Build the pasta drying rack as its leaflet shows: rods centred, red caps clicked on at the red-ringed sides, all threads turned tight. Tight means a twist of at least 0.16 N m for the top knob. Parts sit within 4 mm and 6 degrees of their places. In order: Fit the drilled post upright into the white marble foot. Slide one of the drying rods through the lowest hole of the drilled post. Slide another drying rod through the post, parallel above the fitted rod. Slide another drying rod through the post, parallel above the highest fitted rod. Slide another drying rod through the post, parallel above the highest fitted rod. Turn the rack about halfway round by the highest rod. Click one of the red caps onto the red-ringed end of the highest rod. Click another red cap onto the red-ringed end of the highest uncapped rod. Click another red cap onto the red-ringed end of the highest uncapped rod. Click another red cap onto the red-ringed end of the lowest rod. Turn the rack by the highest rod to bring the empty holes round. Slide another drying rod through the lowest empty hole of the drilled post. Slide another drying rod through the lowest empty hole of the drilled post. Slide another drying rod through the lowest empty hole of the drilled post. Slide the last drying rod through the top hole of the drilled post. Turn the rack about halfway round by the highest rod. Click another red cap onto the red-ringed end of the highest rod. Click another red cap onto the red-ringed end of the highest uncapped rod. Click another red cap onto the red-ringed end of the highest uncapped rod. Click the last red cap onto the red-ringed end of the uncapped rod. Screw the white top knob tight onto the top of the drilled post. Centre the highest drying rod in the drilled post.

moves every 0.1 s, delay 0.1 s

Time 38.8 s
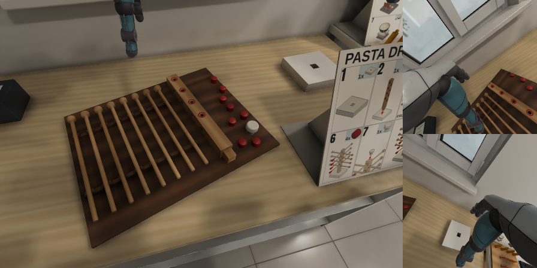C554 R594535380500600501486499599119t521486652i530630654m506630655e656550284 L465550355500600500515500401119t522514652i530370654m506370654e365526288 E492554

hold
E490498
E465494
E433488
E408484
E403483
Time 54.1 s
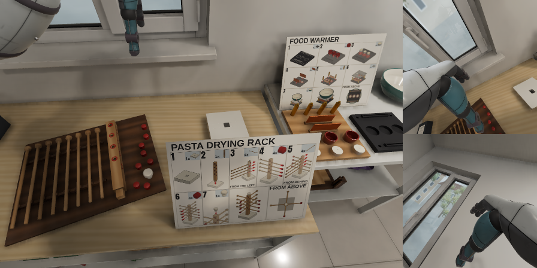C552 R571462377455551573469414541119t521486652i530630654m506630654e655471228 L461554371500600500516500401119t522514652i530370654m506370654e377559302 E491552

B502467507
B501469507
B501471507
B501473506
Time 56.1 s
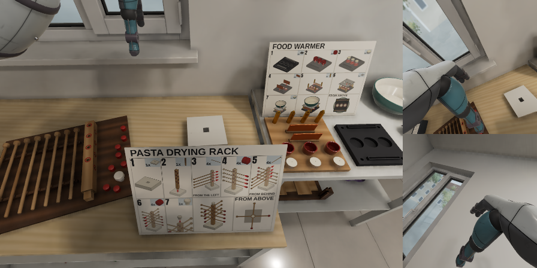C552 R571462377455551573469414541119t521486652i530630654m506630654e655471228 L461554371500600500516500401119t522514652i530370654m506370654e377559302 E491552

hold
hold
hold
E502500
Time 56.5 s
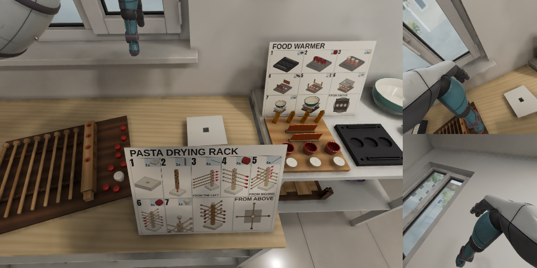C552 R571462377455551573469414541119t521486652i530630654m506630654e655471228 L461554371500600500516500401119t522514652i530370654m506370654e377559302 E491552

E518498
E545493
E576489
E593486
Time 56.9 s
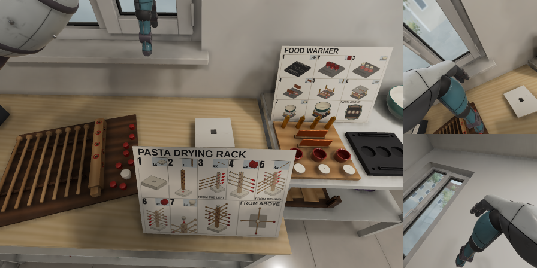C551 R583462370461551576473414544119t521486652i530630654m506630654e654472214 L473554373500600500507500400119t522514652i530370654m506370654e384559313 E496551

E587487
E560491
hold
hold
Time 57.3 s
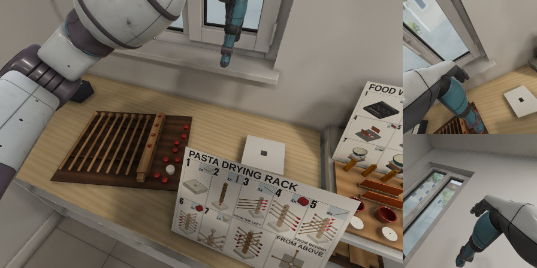C548 R624463335488551585488414550119t521486652i530630654m506630654e640473165 L521555374500600500474500403119t522514652i530370654m506370654e416560346 E515548

hold
hold
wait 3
R501500500
R502501499
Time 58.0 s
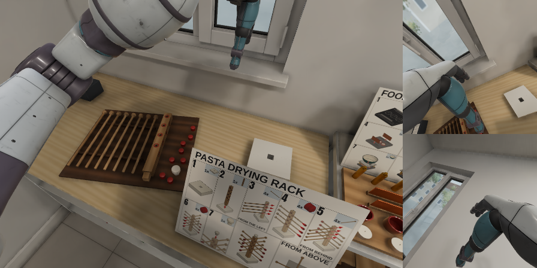C548 R626463332490551585490414551119t521486652i530630654m506630654e639473161 L524555373500600500472500404119t522514652i530370654m506370654e419560348 E517548

R505501498500501501500
R507502496500502502500
R510503495499503503500
R513505494499504503500
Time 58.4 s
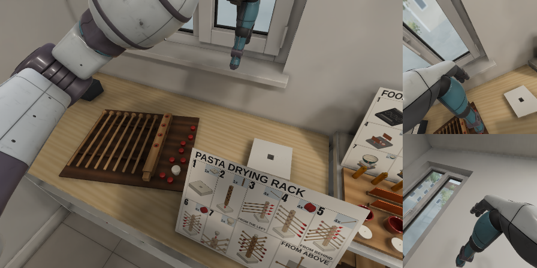C548 R629464331491551585492414551119t521486652i530630654m506630654e639474160 L524555373500600500472500404119t522514652i530370654m506370654e419560348 E517548

R515505493499505503500
R517506492499505504500
R519507490499505505500
R520508489499506505500
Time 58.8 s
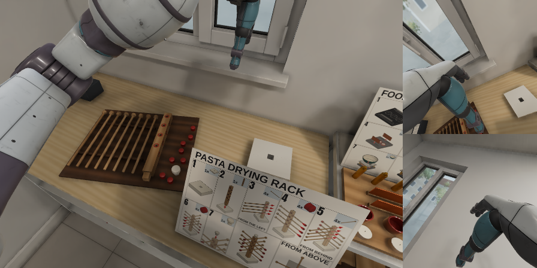C548 R635466328493552585500415552119t521486652i530630654m506630654e639477157 L524555373500600500472500404119t522514652i530370654m506370654e419560348 E517548

R521510489499507506500
R523512489499507507500
R524514489499507508500e504517489
R524515488498507508500e502516488
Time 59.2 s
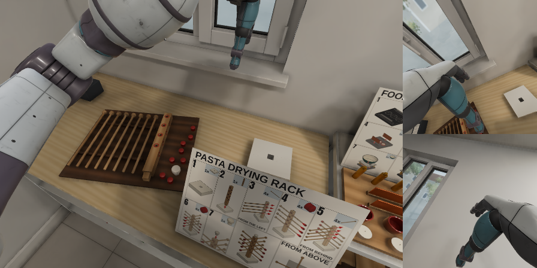C548 R644470324496552585512416553119t521486652i530630654m506630654e642484153 L524555373500600500472500404119t522514652i530370654m506370654e419560348 E517548

R523516488498507508500e503517488
R522518488498508509500e506521490
R523520489498508509500
R522522490498508509500
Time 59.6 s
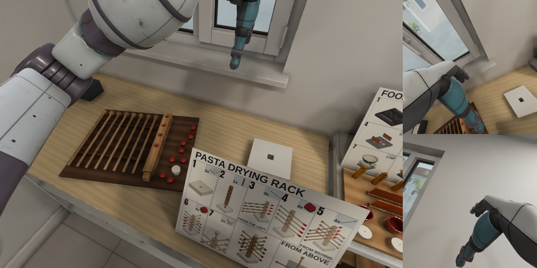C548 R654477319498554584528419552119t521486652i530630654m506630654e644492148 L524555373500600500472500404119t522514652i530370654m506370654e419561348 E517548

R520524491498508510500
R518524492498507510500e507527495
R516525493498507510500e507526497
R514526495497507510500e507524499
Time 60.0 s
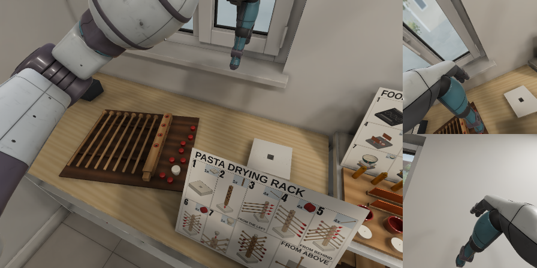C548 R662486315499555583544425550119t521486652i530630654m506630654e647502145 L524555373500600500472500404119t522514652i530370654m506370654e419560348 E517548

R511526496497507511500e508525500
R509528498497506511500e508525503
R507527500497506510500e509526505
R504527502497506510500e509524507
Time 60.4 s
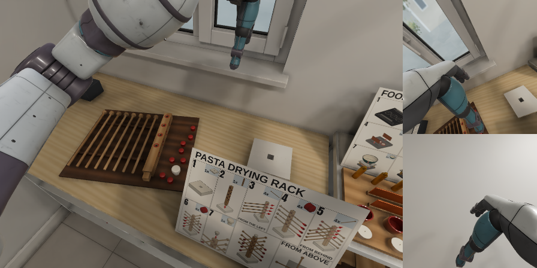C548 R666497313498558582559435548119t521486652i530630654m506630654e650513145 L524555373500600500472500404119t522514652i530370654m506370654e419560348 E517548

R501526504497505510500e509523509
R499526505496505510500e509521510
R498525506496505509500e509520512
R495522507497505508500e509520513
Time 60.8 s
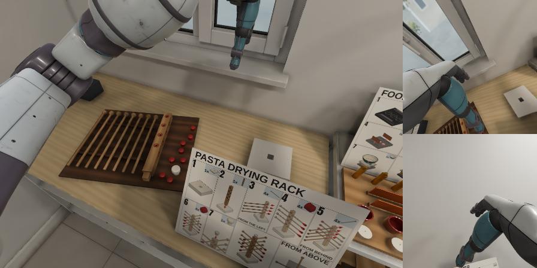C548 R667508314495560580571446545119t521486652i530630654m506630654e653522148 L524555373500600500472500404119t522514652i530370654m506370654e419561348 E517548

R493522508497504508500e509519515
R492520508496504507500e509518515
R491518509496504506500e509515517
R489517509496504506500e508512517
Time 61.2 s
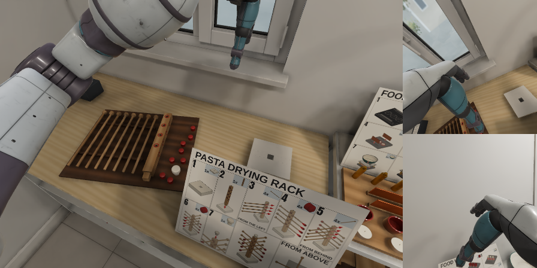C548 R664517317493563577579456543119t521486652i530630654m506630654e657530154 L524555373500600500472500404119t522514652i530370654m506370654e419560348 E517548

R488515509496503506500e508511517
R488515508496503505500e507510517
R488509508497503504500e507508517
R488512508496503504500
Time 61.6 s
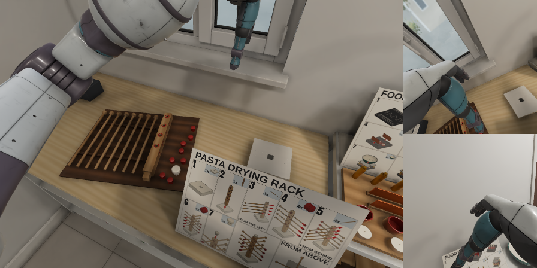C548 R660523320491566575584464541119t521486652i530630654m506630654e660535160 L524555374500600500472500404119t522514652i530370654m506370654e419560348 E517548

R488509508497503503500
R488508507497503502500
R488506506497503502500
R490505505497503502500
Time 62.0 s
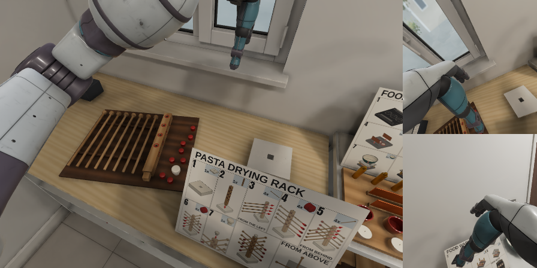C548 R655527323492569572587470539119t521486652i530630654m506630654e662535167 L524555373500600500472500404119t522514652i530370654m506370654e419560348 E517548

R491504504498503501500
R491504504498502501500
R492503503498502501500
R492502503498502500500
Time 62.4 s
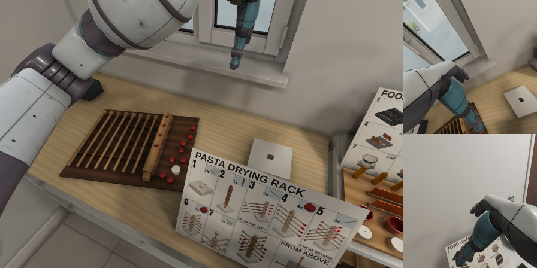C548 R651529325493571571589473536119t521486652i530630654m506630654e663535172 L524555373500600500472500404119t522514652i530370654m506370654e419560348 E517548

R494502502498502500500
R495501502
R496501502499501500500
R496501501499501500500
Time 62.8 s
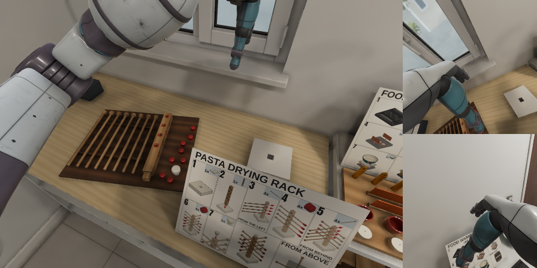C548 R649529326494572569590474535119t521486652i530630654m506630654e664535175 L524555373500600500472500404119t522514652i530370654m506370654e419560348 E517548

R497501501499501500500
R498500500499501500500
hold
R500500500
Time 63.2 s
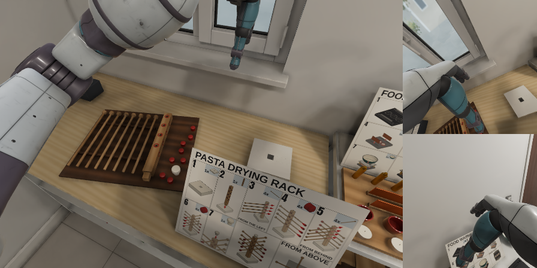C548 R648530326495573568590474534119t521486652i530630654m506630654e665535177 L524555373500600500472500404119t522514652i530370654m506370654e419560348 E517548

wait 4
Li501500500m501500500
Li503500500m502500500
Lm503500500
Li503499500
hold
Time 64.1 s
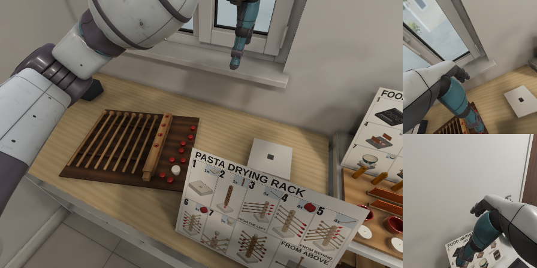C548 R648530326495573568590474534119t521486652i530630654m506630654e665535178 L524555373500600500472500404119t522514652i532371654m508370654e419560348 E517548

Li501500500
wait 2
Rt500498500i500503499m500501500
Rt500489496i500513494m500507496
Rt499480489i500521488m500518488
Rt501474483i500525482m500521484
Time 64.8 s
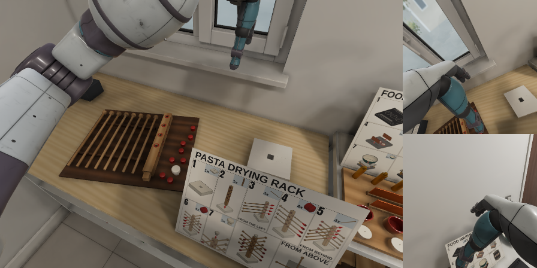C548 R648530326495573568590474534119t521481650i530635651m506634653e665535178 L524555373500600500472500404119t522514652i534370654m509370654e419560348 E517548

Rt501479482i500522480m500519484
Rt500488488m500514488
Rt499496494m500509492
hold
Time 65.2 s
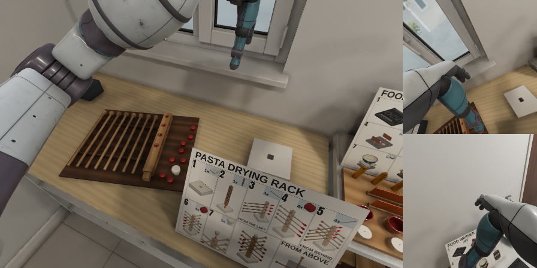C548 R648530326495573568590474534119t522456631i530659632m506657634e665535178 L524555373500600500472500404119t522514652i534370654m509370654e419560348 E517548

Rt500499499 Li500503501m500501500
R494502503500495498500 L491502502500505500500t500496501i500507501m500504500e481494496
R486504508499488495500 L479506504500512500500t500493501i500510501m500508500e459491490
R476507513497481492500 L462511508500520500500t500490501i500511500m500510500e440499481
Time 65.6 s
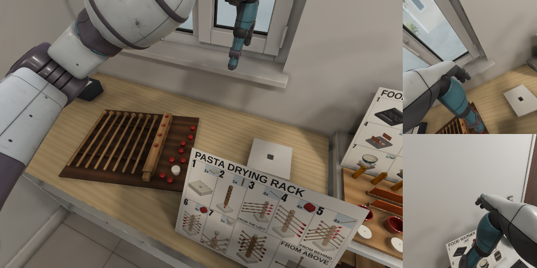C548 R646530327494573568588473538119t521455630i530660630m506660631e664535177 L522556374500600500468500405117t522512652i534376655m509372654e417560347 E517548

R468509516496475490500 L451517510500526499500t500490501i500510500m500511500e435516472
R465513519496472489500 L446526511500529499500t499489500i500510500m500511500e435527465
R465517520496471489500 L446534512500530499500t499489500i500511500m500511500
R466523520496471489500 L449542511500529500500t500489500i500511500m500511500
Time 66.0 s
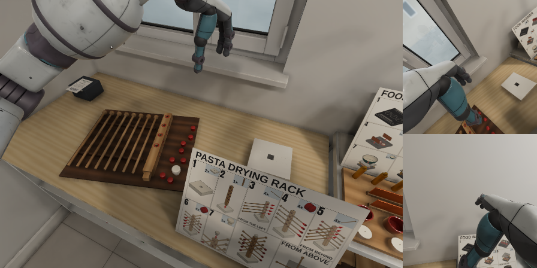C548 R634535333483579559566464566119t521455630i530660630m506660631e665536179 L505564377500600500437500423091t521499654i534389655m509386654e394564338 E517548

R466527520496471489500 L452546511500527499500t500490500i500511500m500511500
R466533520496471489500 L456550509499525499500t500490500i500511500m500511500
R464538520496470489500 L458553509499523500500t500490500i500505500m500511500
R464544520496470489500 L462555509500521500500t500491500i500505500m500505500
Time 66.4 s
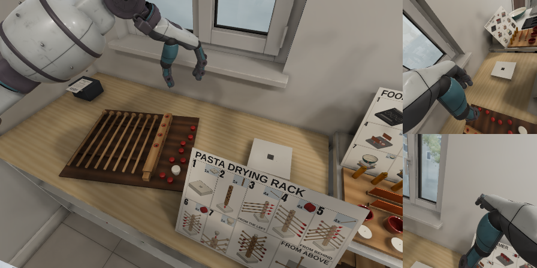C548 R620546340475585546528461588119t521455630i530660630m506660631e666537187 L486582381500600500413500451064t521486653i534403655m509399654e373571322 E517548

R464548521496471489500 L464557509500520500500t500498500m500505500
R465553521496472489500e501509542 L466558508500519500500t500498500
R465556520496472490500 L468559507500518500500m500501500
R466558519496473490500 L469560506500517500500t501491499i500505499m500504499e492510486
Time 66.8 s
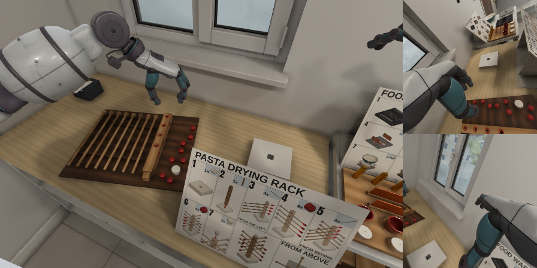C548 R606566348474592530485465593119t521455630i530660630m506660631e667541201 L471605384500600500403501477055t521481653i534406655m509406654e363576311 E517548

R467560517496474490500 L471560506500517500500t500499500i500500499m501500500e497511490
R469560517496476490500 L472560507500516501500t500499500i500499500e501513493
R470561516496477491500 L473561506500516501500m500498500
R471562515497478491500 L477557505500514500500
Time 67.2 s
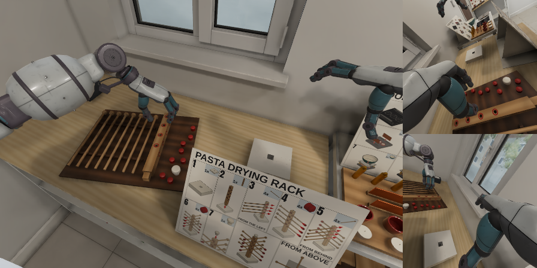C548 R593590354479596517450475583119t521455630i530660630m506660631e666548220 L460629387500600500400500500051t521478653i534406654m510406654e361581307 E517548

R472562515497478491500 L481552504500511500500
R473562514497479491500e483524546 L488539502501507501500
R473563513497480492500e481523545 L495528501501503501500
R474564512497481492500e479524543 L499515500
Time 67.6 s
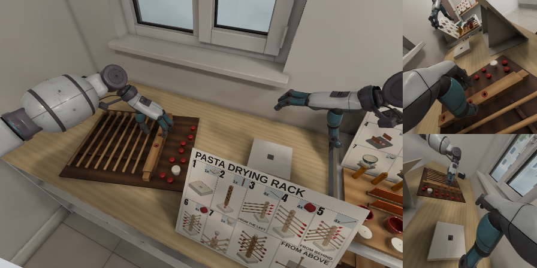C548 R582615360487599507425486564119t521455630i530660630m506660631e660558239 L453648388501600500401501514052t521478653i534406655m509405654e364588305 E517548

R475564512498481492500e476526542 L500506500
R477561511498482492500e474525540
R478557510498484493500e474523536
R484547507498489495500e479520526
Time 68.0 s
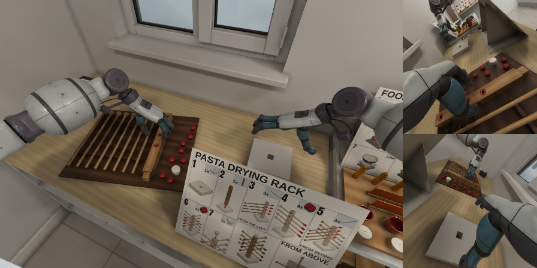C548 R573640365496600501410496543119t521455630i530660630m506660631e650568256 L453651388500600500401500514052t521478653i534406655m509405654e365589305 E517548

R492534504e487514513
R499518501
hold
R500501499501500500500
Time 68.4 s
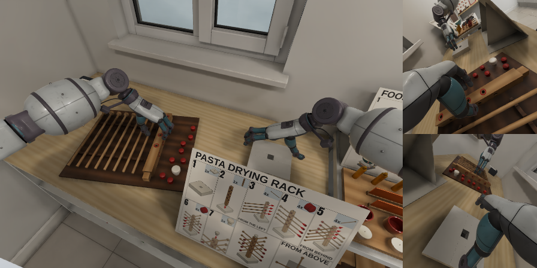C548 R570653366499600499407500536119t521455630i530660630m506660631e644574263 L453651388500600500401500514052t521478653i534406655m509405654e365589305 E517548

hold
hold
R502511500 L503512499
R504520500 L505523497
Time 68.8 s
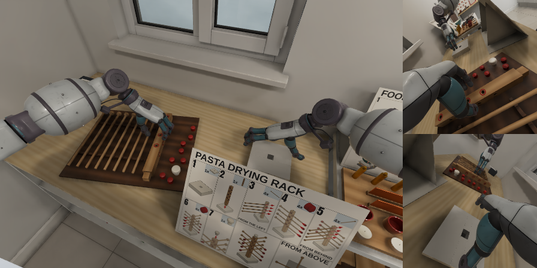C548 R570653366499600500407499536119t521455630i530660630m506660631e644574263 L453651388500600500401500514052t521478653i534406655m509405654e365589305 E517548

R504524499500500499500 L505529497
R503518501 L502522500t500498500i500502500m500501501
R503514500 L500513500t500494500i500505500m500504501
R503511499 Li500505500
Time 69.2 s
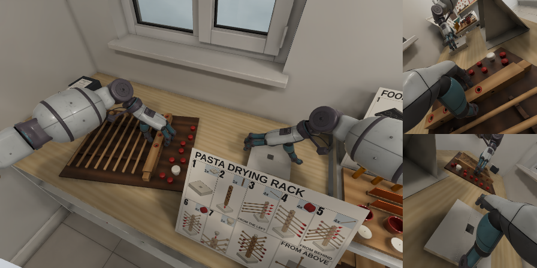C548 R571661366500600500407500536119t521455630i530660630m506660631e643578263 L454661387500600500401500514050t521477653i534407655m509406655e367593304 E517548

R502506499 Lt500495500i500505500m500506500
Lt500496500i500505500m500506500
Lt500496500i500505500m500506500
Rt500502501i500498502m500498502 Lt500496500i500505500m500506500
